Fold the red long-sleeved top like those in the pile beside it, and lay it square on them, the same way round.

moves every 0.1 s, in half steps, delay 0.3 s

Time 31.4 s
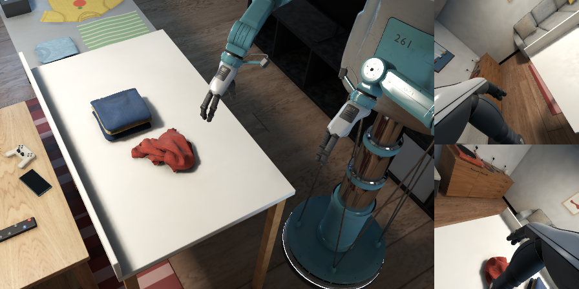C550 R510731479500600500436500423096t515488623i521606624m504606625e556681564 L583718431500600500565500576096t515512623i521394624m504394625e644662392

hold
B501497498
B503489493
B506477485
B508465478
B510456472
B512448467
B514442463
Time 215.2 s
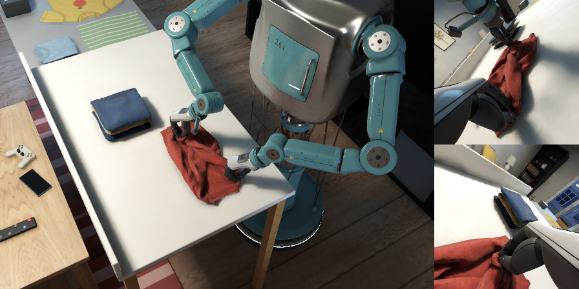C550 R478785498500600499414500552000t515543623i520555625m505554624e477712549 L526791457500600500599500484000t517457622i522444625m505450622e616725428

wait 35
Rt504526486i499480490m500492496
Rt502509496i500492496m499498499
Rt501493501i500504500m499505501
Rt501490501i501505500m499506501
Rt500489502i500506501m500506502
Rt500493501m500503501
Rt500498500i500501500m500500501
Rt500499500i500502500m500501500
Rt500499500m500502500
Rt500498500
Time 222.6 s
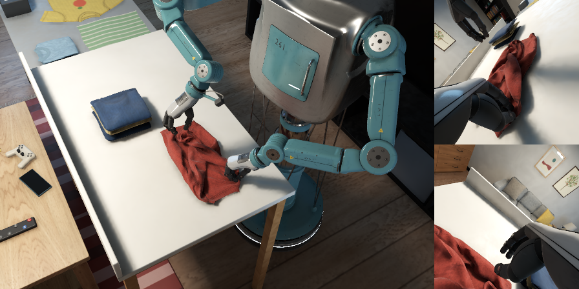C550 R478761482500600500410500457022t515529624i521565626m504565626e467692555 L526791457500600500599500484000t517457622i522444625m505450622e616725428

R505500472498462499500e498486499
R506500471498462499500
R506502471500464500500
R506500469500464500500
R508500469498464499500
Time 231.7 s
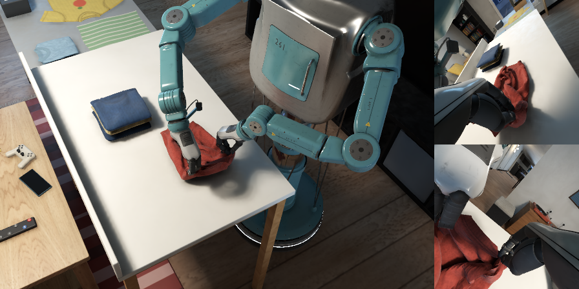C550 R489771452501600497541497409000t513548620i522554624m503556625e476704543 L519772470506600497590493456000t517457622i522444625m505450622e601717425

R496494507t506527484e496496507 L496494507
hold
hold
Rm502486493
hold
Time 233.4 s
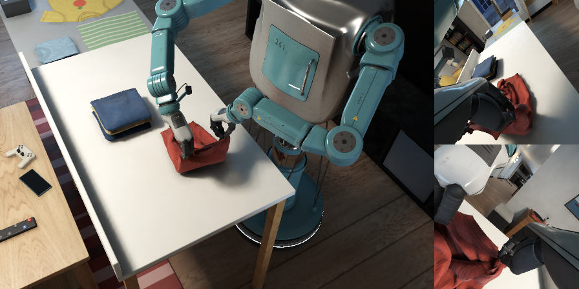C550 R483762461505600491546490412000t513549620i522554625m504557625e470701555 L514762479509599493581489443000t517457622i522444625m505450622e588713428

R482494528495494497500 L482494528498514499500
R482498530495494497500 L483498531499514498500
R481502532495494497500 L483502533499516498500
R480506534495494497500 L480506534497516497500
R478512536495496497500e498506531 L480512536496516499500e461494529
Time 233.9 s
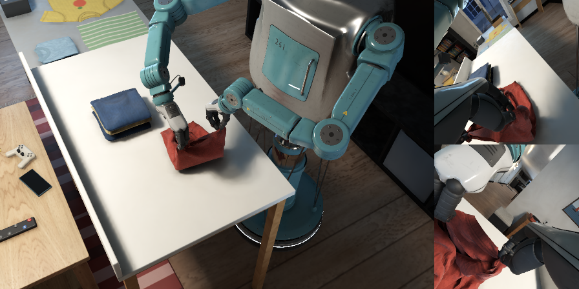C550 R480760467507599488549486414000t513549620i522554625m504557626e468702563 L510760485510599491574487434000t517457622i522444625m505450622e580711432

R478516536495496497500 L479514538496516499500
R478518536495494497500 L480516536499516498500
R480518536495494497500 L480518536499518498500
R480518534497494497500 L482520535498518499500
R481520532497494497500 L483520533496516499500i497524488
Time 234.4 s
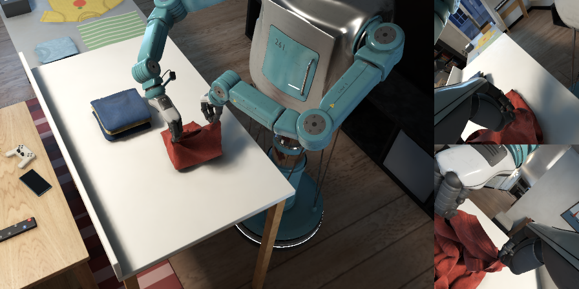C550 R475761476510598484553481417000t513548620i522554624m504557626e467704571 L505761494510599487563483424000t517457622i522444625m505450622e570710439

R482520528495494497500 L484520529496516499500
R484520527495496497500 L484518527496516499500
R485520525497496497500 L487518525498514499500
R487522524497494497500 L487520524498514499500
R488522520497494497500 L488522522496514499500
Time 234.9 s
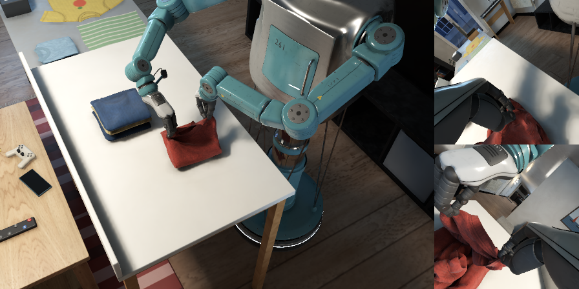C550 R469767485515597479557475422000t513548621i522553624m505557626e469708576 L500767504510598482549480415000t517457622i522444625m505450622e562711449

R488522520497496497500 L490522520496512499500
R489520518497496497500 L491520518498512499500
R491520518497496497500 L491520516498512499500
R492520514497496497500 L492520514498512499500
R492518514 L493518512498510499500
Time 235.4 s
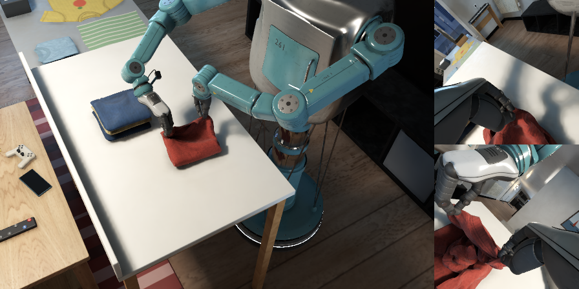C550 R465772491519595477559470425000t513548621i522553624m505557626e471712578 L496772510509597478538477410000t516457622i522445625m505450622e558712458

R494518513498498499500 L494516513498508499500
R495514509496498499500 L497514512498508499500
R497510505 L498510506
hold
L498500499
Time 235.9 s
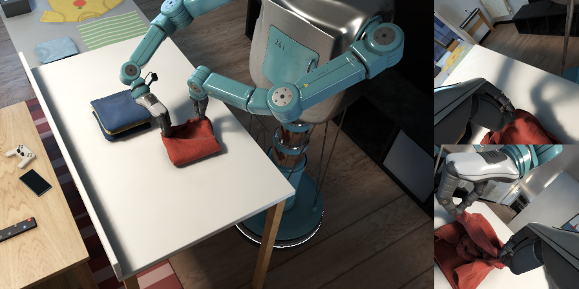C550 R463777495521594475561467428000t513548621i522553624m505557626e472715577 L494777513507597476528475407000t516457622i522445625m505450622e555712466

hold
hold
hold
hold
hold
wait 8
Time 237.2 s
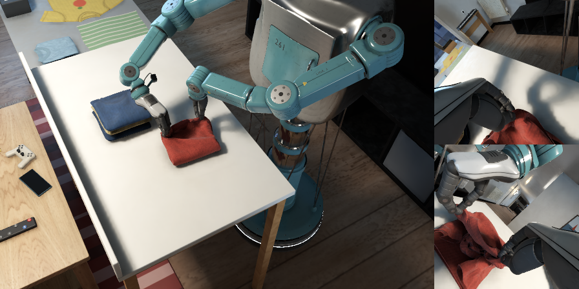C550 R463779496522594474561466429000t513548621i522553624m505557626e473715577 L494778514507597475526474407000t516457622i522445625m505450622e554712468

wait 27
R498502506 L499502504
R495504511 L495506509
R492508514 L493510512
R492510514 L493510512
R493514511 L495512509
R494516507 L496516507
R497518505e501502490 L497518505
R497518505 L498516506
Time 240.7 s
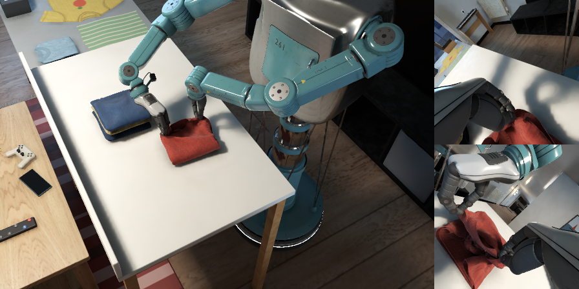C550 R462780499522594474561466429000t513548621i522553624m505557626e473716578 L492780516507597475527474407000t516457622i522445625m505450622e554713472

R497516503 L501514504
R499516502 L499514502
L500510500
hold
R498500499
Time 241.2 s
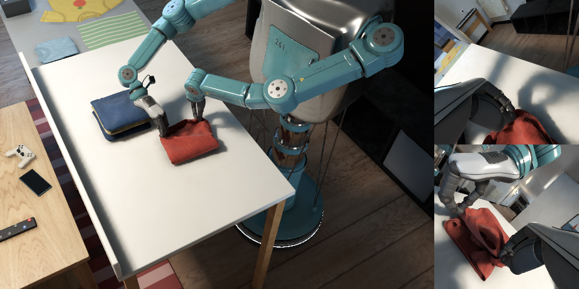C550 R461785500522594474561466429000t513548621i522553624m505557626e474717576 L492784518507597475526474407000t516457622i522445625m505450622e553714475

hold
hold
hold
hold
hold
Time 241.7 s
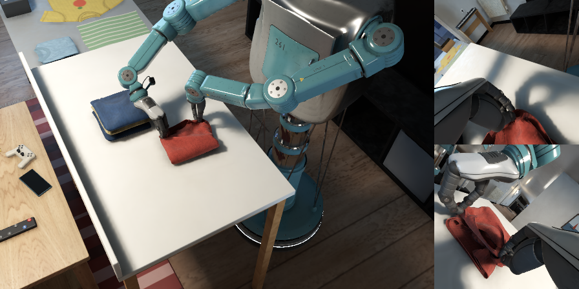C550 R460786500522594474561466429000t513548621i522553624m505557626e474718575 L492785518507597475526474407000t516457622i522445625m505450622e554714476

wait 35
Rt506525486i498479489m500486493 Lt504469483i497523489
Rt505514493i498487494m500491495 Lt502480491i498515494m499502499
Rt503495501i499500499m500499498 Lt499499500i499502499m499494502
Rt503486504i500506501m501503500 Lt499508502i499496501m499491503
Rt503484504i501507501 Lt499509502m500491503
Rt503486503m501502500 Lt499510502i499496501m500494502
Rt501495501i500504501 Lt500504500i500498500m500498500
Rt500500501
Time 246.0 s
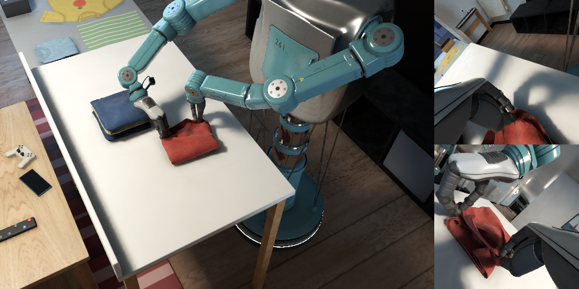C550 R460786500522594474561466429002t514540623i521557625m504559625e474718575 L492785518507597475526474407002t515461624i521443625m504443625e554714476

Rt499500500i500505501m500502500 Lt500501500i500498500m500498500
Ri500504500 Li500498500m500498500
Rt500499499i500504500m500502499
Ri500502500
Rt500497500i500504500m500503499 Lt500503500i500497500m500497500
